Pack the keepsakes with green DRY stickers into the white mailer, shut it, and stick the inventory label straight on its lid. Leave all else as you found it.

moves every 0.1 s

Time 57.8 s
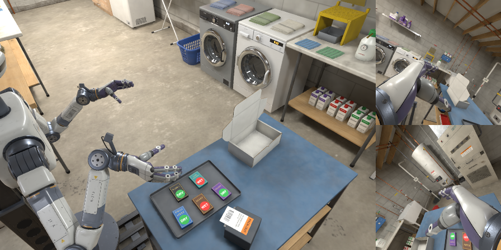C543 R474667388585516550551501414096t515488623i521606624m504606625r487607622l472604602e399718331 L407691519590519461457538418096t515512623i521394624m504394625r487393622l472396602e290745505

hold
R500498500 L500498500
R500493500e500493500 L500493500e500493500
R500486500e499486500 L500486500e500486500
R500479500e500479500 L500479500e500479500
R500475500e503476500 L499475500e502477501
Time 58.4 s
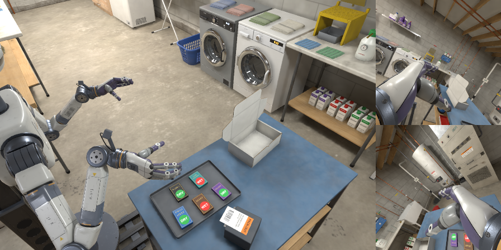C543 R474662388585516550551501414096t515488623i521606624m504606625r487607622l472604602e400713331 L407686519590519461457538418096t515512623i521394624m504394625r487393622l472396602e290740505

R500472500e505474501 L500472500e503477502
R500475500e503476500 L500475500e502477501
R500477500e500478500 L501478500e501478500
R500478500e499478500 L500478500e500478499
R500478500e499478500 L500477500e500477500
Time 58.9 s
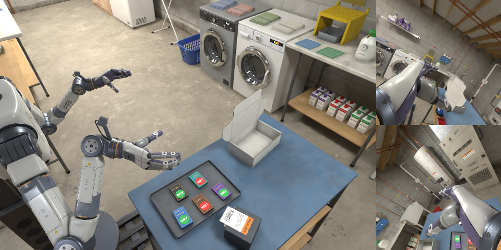C543 R474650388585516550551501414096t515488623i521606624m504606625r487607622l472604602e401701331 L407674519590519461457538418096t515512623i521394624m504394625r487393622l472396602e291729506

R500478500e499478500 L500478500e499477500
R500477500e500477500 L500477500e500477500
R500478500e499478500 L500479500e499478499
R500478500e500478500 L500477500e500478500
R500479500e499478500 L500479500e499478500
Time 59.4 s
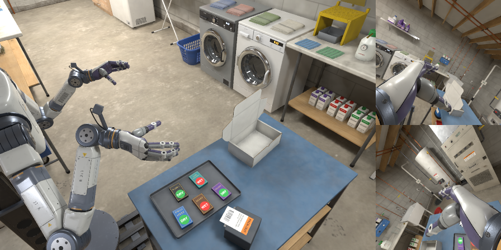C543 R474638388585516550551501414096t515488623i521606624m504606625r487607622l472604602e401690331 L407663519590519461457538418096t515512623i521394624m504394625r487393622l472396602e291718506

R500478500e499478500 L500478500e499478500
R500482500e496480500 L500483500e496478498
R500488500e495486499 L500488500e496483498
Le497491498
hold
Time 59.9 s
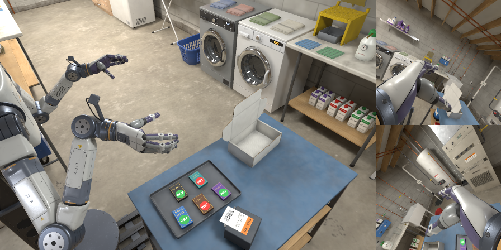C543 R474631388585516550551501414096t515488623i521606624m504606625r487607622l472604602e399682330 L407655519590519461457538418096t515512623i521394624m504394625r487393622l472396602e290708505

hold
hold
hold
hold
B502500497
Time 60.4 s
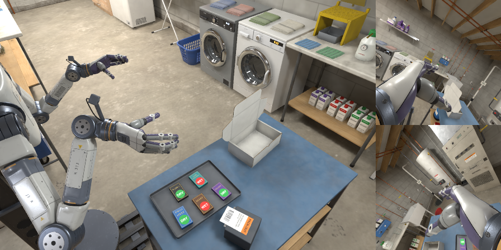C543 R474631388585516550551501414096t515488623i521606624m504606625r487607622l472604602e399682331 L407655519590519461457538418096t515512623i521394624m504394625r487393622l472396602e290709505

B507500491
B515500483
B523500474
B531500465
B537501457
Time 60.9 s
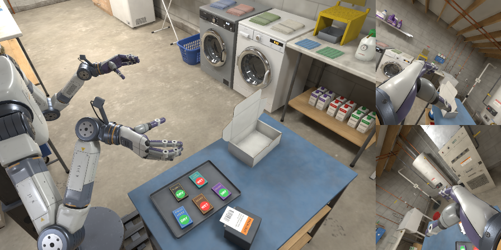C543 R479631380589516543543501410096t515488623i521606624m504606625r487607622l472604602e400682329 L424655517586519454450538422096t515512623i521394624m504394625r487393622l472396602e304709511

B544503451
B550505444
B556508439
B560511434
B564514429
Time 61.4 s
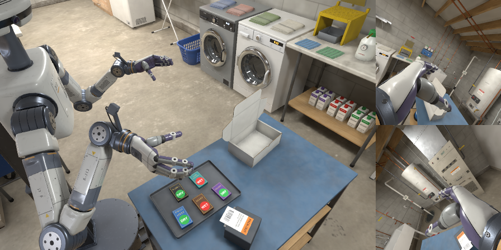C543 R489631363596516523523501403096t515488623i521606624m504606625r487607622l472604602e400682330 L464655509575519436434538435096t515512623i521394624m504394625r487393622l472396602e343709528

B568519425
B569524423
B569527423
B568531422
B565535424
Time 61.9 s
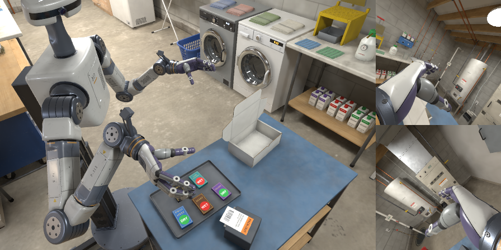C543 R493631348599516496495501400096t515488623i521606624m504606625r487607622l472604602e399682340 L510655495554519418419538456096t515512623i521394624m504394625r487393622l472396602e399709546

B560537425
B556539427
B551539431
B545539436
B539538440
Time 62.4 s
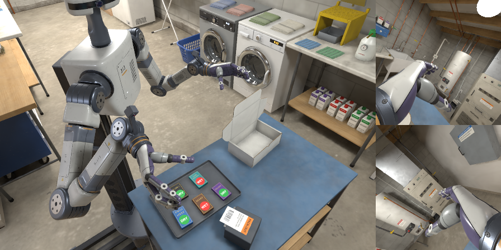C543 R488631341594516471470501404096t515488623i521606624m504606625r487607622l472604602e395682357 L541655479532519407410538477096t515512623i521394624m504394625r487393622l472396602e447709556

B533534447
B527530454
B521527461
B516521469
B512516477
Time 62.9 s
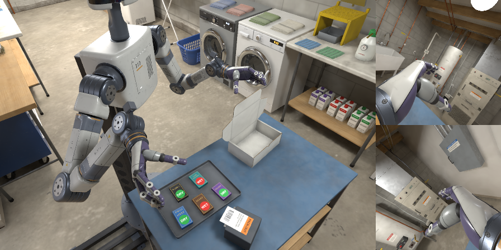C543 R481631341589516457457501410096t515488623i521606624m504606625r487607622l472604602e392682371 L554655470518519403408538491096t515512623i521394624m504394625r487393622l472396602e475709559

B507510485
hold
hold
hold
hold
